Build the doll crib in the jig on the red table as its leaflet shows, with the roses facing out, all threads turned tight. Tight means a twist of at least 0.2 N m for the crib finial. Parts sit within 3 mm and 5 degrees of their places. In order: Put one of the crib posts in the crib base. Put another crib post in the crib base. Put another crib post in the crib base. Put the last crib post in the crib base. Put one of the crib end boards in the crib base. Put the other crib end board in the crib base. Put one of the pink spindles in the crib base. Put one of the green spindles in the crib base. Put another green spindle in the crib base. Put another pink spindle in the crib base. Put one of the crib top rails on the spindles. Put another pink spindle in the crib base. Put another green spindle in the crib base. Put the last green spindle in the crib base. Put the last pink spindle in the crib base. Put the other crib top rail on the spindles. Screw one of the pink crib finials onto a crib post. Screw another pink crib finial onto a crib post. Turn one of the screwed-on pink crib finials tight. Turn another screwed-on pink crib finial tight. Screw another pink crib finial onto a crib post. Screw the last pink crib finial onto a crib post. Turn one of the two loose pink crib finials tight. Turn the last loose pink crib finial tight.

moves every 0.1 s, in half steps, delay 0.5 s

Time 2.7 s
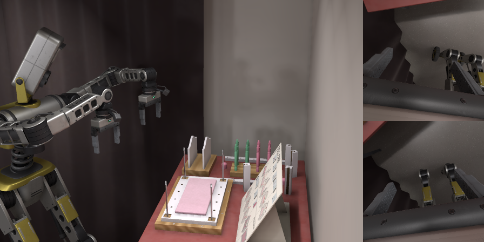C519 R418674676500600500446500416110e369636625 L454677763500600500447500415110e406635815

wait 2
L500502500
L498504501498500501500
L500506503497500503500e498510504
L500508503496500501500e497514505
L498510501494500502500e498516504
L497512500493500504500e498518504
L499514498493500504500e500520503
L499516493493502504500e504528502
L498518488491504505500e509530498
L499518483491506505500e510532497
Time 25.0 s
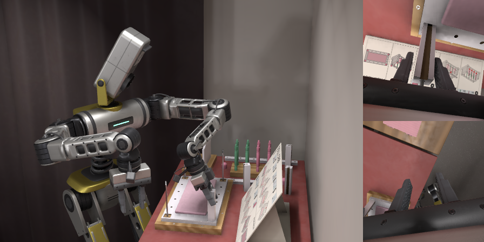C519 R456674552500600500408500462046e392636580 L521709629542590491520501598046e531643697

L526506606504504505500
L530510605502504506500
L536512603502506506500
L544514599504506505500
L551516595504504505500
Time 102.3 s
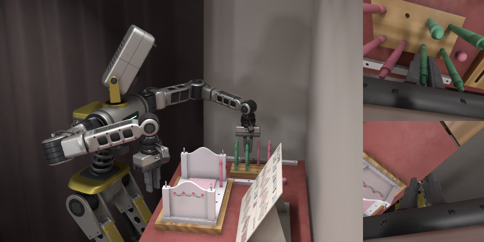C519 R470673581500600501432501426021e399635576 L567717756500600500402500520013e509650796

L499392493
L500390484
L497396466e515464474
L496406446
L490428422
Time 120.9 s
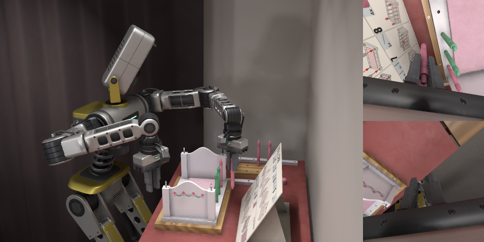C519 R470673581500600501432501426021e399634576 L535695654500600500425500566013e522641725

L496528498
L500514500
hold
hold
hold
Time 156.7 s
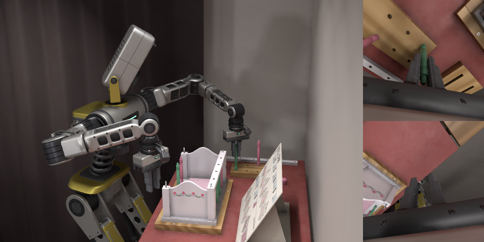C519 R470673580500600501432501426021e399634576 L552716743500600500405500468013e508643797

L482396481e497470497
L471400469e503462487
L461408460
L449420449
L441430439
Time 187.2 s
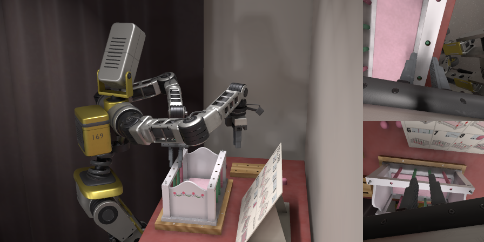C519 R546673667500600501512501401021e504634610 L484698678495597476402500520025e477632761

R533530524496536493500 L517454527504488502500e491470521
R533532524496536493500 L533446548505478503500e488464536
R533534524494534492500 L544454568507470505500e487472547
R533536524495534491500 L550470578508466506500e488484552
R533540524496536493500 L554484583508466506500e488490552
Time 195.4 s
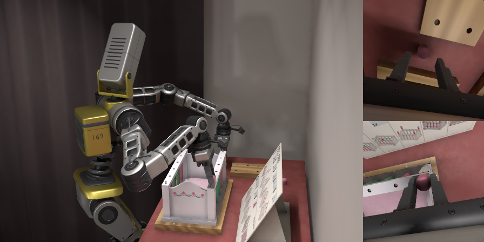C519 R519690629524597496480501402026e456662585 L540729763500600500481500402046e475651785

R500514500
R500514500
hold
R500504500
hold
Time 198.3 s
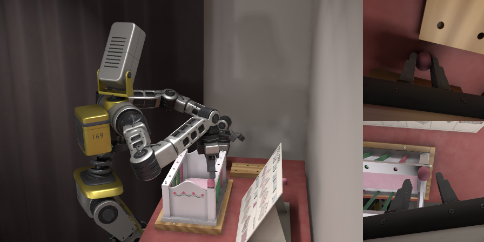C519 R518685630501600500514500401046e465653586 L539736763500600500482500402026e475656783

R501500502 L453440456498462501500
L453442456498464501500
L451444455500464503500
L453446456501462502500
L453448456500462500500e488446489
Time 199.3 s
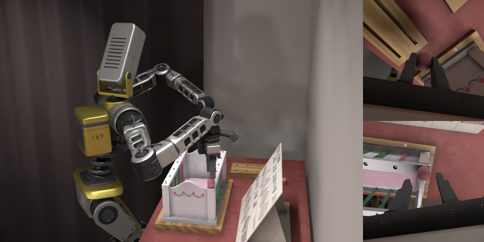C519 R518684630500600500515500401046e465653586 L516705741500600500545500411026e468625789

L454460458498462501500
L453466456500462500500e484456472
L454474458500464500500e484460469
L465494467500472500500e491476474
L476516478498480501500
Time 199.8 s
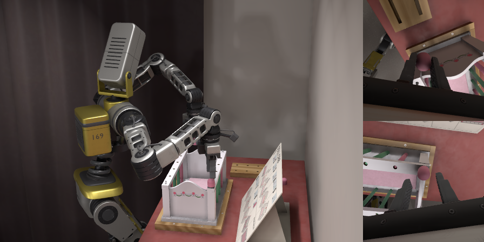C519 R518684630500600500515500401046e465653586 L503692729500600499573499431026e464613785

L488526489
L496526495
hold
L500504500
L500500500
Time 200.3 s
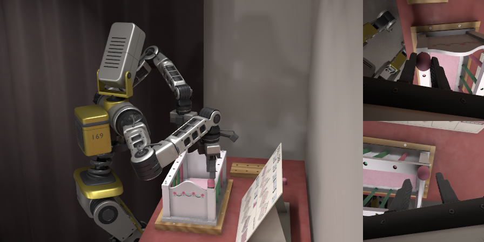C519 R518684630500600500515500401046e465653586 L493688719500600500589500455026e461605778

hold
hold
L503502500
L504502502
L503504500
L500506500
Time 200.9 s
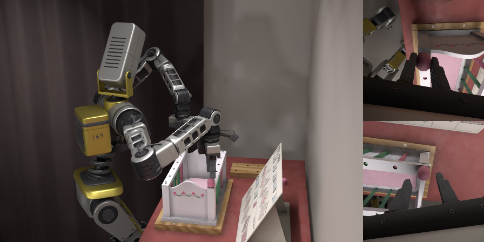C519 R518684630500600500515500401046e465653586 L492691719500600499590500456026e463606777

L500510500
L500514500
L500514500
L500510500
hold
hold
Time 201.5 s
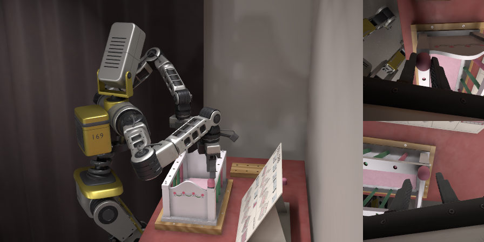C519 R518684630500600500515500401046e465653586 L493692719500600499590500456026e463607777

R500520500
R500538500
R500546500
R500544500
R500528500
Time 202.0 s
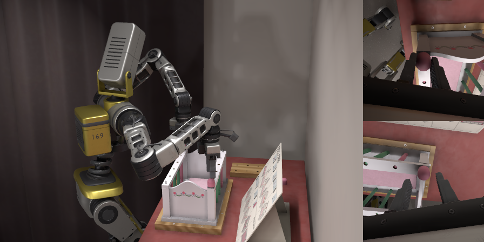C519 R518684630500600500515500401046e465653586 L493695719500600499590500456026e464608777

hold
hold
R500500500500500500460
R500500500500500500460
R500500500500500500468
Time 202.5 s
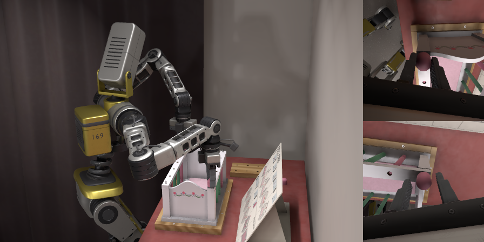C519 R518694630500600500515500401046e462652585 L493695719500600499590500456026e464608777

hold
hold
hold
R500502500
hold
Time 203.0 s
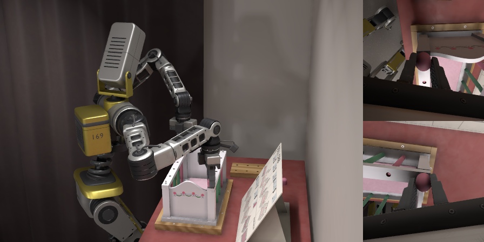C519 R518694629501600500515500401025e462652585 L493695719500600499590500456026e464608777

hold
R500502500501544502500e500504500 L500504500500546500500
R500502500501588502500 L500504500502592499500
R500502500500606500500 L500504500502610499500e513530518
R500502500500606500500 L500504500500612500500
R500502500501606502500 L500504500500614500500e511530517
R500502500500606500500e501504502 L500504500500614500500
R500502500500606500500 L500504500501612502500
R500502500500608500500 L500504500503612500500
R500502500500608500500 L500504500502614499500e509530511
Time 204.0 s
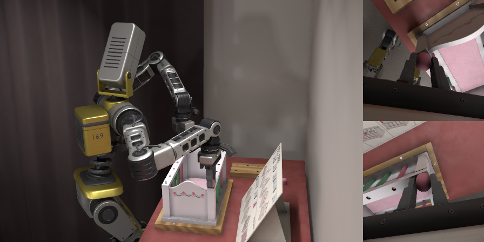C519 R518694629500600500448500415025e462652585 L493695719500600500537499407026e466614781

R500502500500606500500 L500504500500614500500
R500504500500606500500e500502500 L500504500500614500500e506524508
R500504500500606500500 L500504500502614499500
R500504500500606500500 L500504500502612499500
R500504500500606500500e500502500 L500504500502612499500e505522506
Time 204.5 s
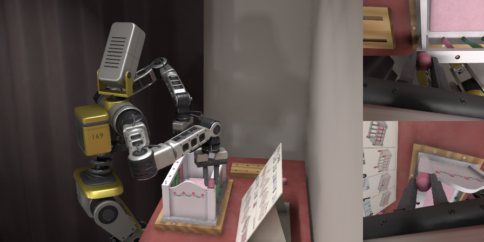C519 R518694629500600500400500497025e462652585 L493695719500600499440500420026e469621785

R500504500500606500500 L500504500502614499500
R500504500500608500500 L500504500502614499500
R500504500500608500500 L502504499502614499500e504518502
R500504500500606500500 L502504499502614499500
R500504500500606500500e501504502 L502504499502612499500
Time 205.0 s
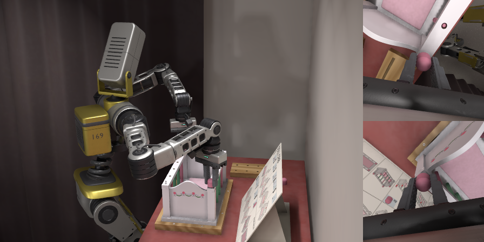C519 R518695629500600500441500581025e462652585 L493695719500600499401500511026e471627787

R500504500500606500500 L502504499500612500500
R500504500500606500500 L502504499500614500500e503516503
R500504500500606500500 L502504499502614499500
R500504500500606500500 L502504499502614499500
R500504500500608500500e497502500 L502504499500614500500
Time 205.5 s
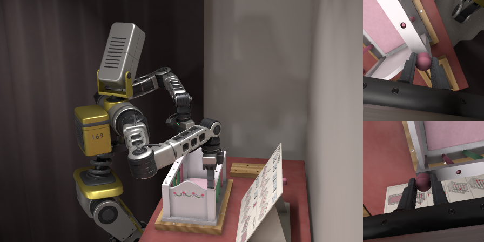C519 R518695629500600500535500594025e462652585 L493695719500600500458501591026e472632787

R500504500500608500500 L502504499500614500500
R500504500500606500500 L502504499502598499510
R500504500500606500500 L502502499500520500500e500498497
R500504500500592500510 L502502499500438500500
R500504500500516500500 L501498502500396500500
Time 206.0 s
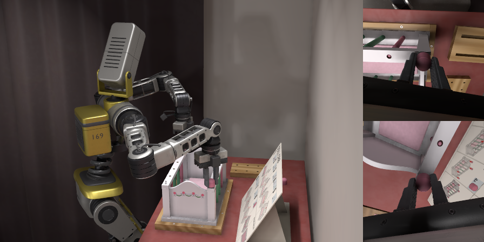C519 R518695629500600500597500523025e462652585 L493695719500600499557500582026e472637788

R501500502500434500500e500504500 L500498500500388500500e497484500
R500498500500394500500 L500498500500386500500
R502498499502388499500 L500500500500386500500
R500500500502388499500e500504500 L500500500498386501500e497482497
R500500500499386498500 L500498500497388500500
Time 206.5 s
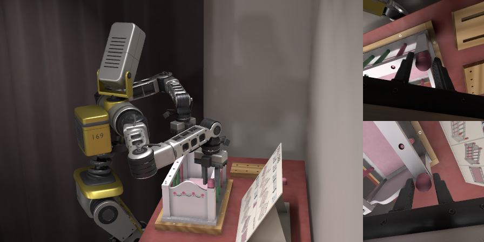C519 R518695629500600500588500453035e462651585 L493695719500600500554500584036e472637788

R500500500499386498500 L500498500500388500500
R500498500500386500500 L500500500500386500500e496480495
R500498500500386500500 L500500500500386500500
R500498500500388500500e500506500 L500500500498388501500
R500500500500388500500 L500500500498388501500
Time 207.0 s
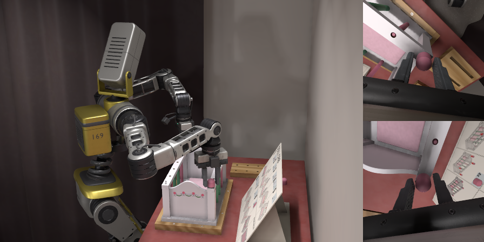C519 R518695629500600500587500550035e462652585 L493695719500600499455501589036e472632788

R501500502500386500500 L500500500500386500500e495476494
R500502500500386500500 L500500500500386500500
R500500500500386500500e500504500 L500500500500386500500e494474492
R500500500500388500500 L500500500500386500500
R500500500502388499500 L500500500499388498500e491472492
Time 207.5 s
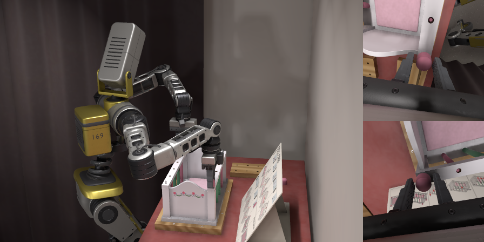C519 R518694629500600500501500600035e462652585 L493695719500600499400500506036e471628787

R500500500500386500500 L500500500497388500500
R500500500500386500500 L500500500498388501500e491472489
R500500500500386500500e501504502 L500500500498386501500
R500500500500388500500 L500500500500386500500
R500500500500388500500 L498500501500388500500
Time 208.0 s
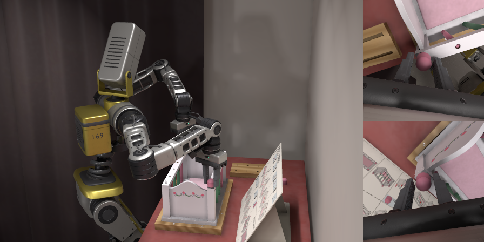C519 R518695629500600500414500551035e462652585 L493695719501600500445500416036e469621784

R500502500500386500500e500502500 L500500500500402500464e489472483
R500500500500386500500 L500500500500480500500
R500500500500402500464 L500500500500564500500
R500500500500480500500 L500500500500606500500e510530518
R500500500500564500500 L500500500500614500500
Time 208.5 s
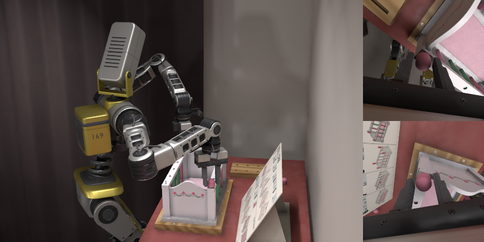C519 R518695630500600500413500451035e462652585 L493695719500600500545500411036e467613781

R500500500500606500500 L500500500500614500500e508528516
R500500500500612500500e500500500 L500500500500612500500
R500500500500612500500 L500500500500612500500
R500500500500614500500e501504502 L500500500502614499500
R500500500500614500500 L500500500502614499500
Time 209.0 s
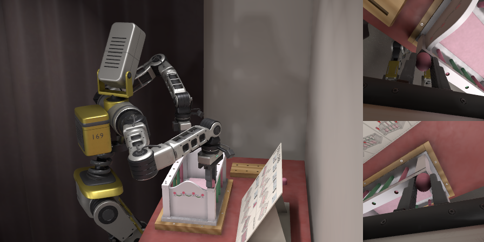C519 R518695629500600500438500421025e462653585 L493695719500600500501500400026e468617783

R500500500500614500500 L500500500503614500500e507520505
R500500500500614500500 L500500500502612499500
R500500500500614500500 L501500502502612499500
R500500500500614500500e500502500 L501500502502614499500e504518505
R500500500500606500500 L501500502502606499500
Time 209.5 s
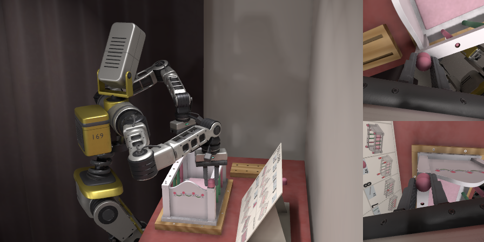C519 R518695629500600500401500514025e462653585 L493695719500600499414500448026e470624786

R500500500500566500500 L503500500502566499500
R500500500500524500500 L503500500500526500500
hold
hold
R500500500500546500500 L503500500502544499500
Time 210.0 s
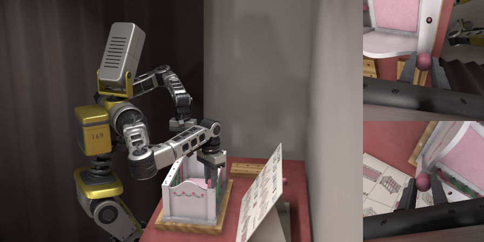C519 R518695629500600500461500592025e462652585 L493695719500600499411500546026e471630787

R500500500500594500500e500502500 L503500500502590499500e501508502
R500500500500612500500 L503500500502610499500
R500500500500612500500 L503500500500614500500
R500500500500614500500e500502500 L502500499500614500500e503514503
R500500500500614500500 L502500499502614499500
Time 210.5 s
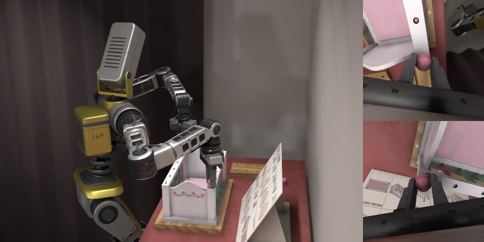C519 R518695629500600500483500599025e462652585 L493695719500600500425500566026e471631787

R500500500500612500500 L502500499502614499500
R500500500500612500500 L502500499500614500500e501510502
R500500500500614500500 L502500499500612500500
R500500500500614500500e500502500 L502500499500598500510
R500500500500614500500 L502500499499520498500
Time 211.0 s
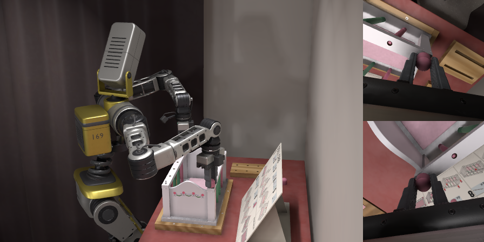C519 R518695629500600500576500565025e462652585 L493695719500600500519500598026e472635788

R500500500500598500510 L502500499500436500500
R500500500500520500500 L500498500500396500500e499486498
R500500500500438500500e501504502 L499500498500388500500
R500500500500396500500 L497500500500386500500
R500500500500386500500 L499500498498386501500e497482497
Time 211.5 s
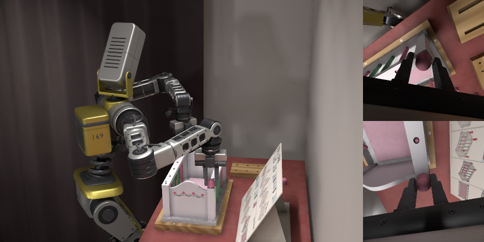C519 R518695629500600500594500467025e462651585 L493695719500600499582500558036e472638788

R500500500500386500500e501506502 L500498500498388501500
R500500500502386499500 L500498500500388500500
R500500500502386499500 L500500500500386500500
R500498500500388500500 L500500500500386500500e496480495
R500498500500388500500 L500500500500386500500
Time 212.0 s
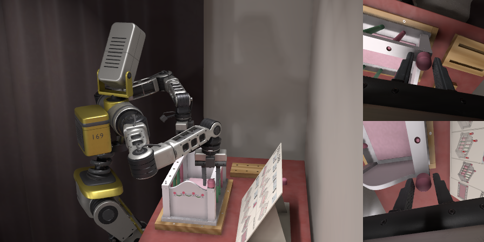C519 R518695630500600500599500511035e462651585 L493695719500600500495500600036e472634788

R500500500500386500500 L500500500500386500500
R500500500499386498500e500504500 L500500500499388498500e495478497
R501500502499386498500 L500498500499388498500
R500500500500386500500 L500500500498386501500e493476495
R500500500500388500500 L500500500498386501500
